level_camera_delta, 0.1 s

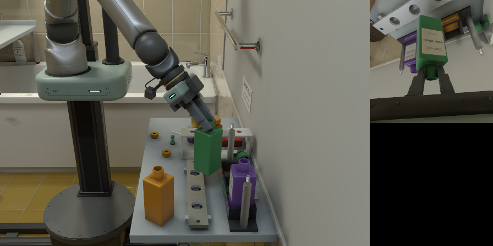R 59 376 775, 61 75 -24, 37 0 93, 24. Camera 572, 0 44 90, 100 0 0

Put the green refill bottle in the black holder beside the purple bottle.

R517500494500481500491
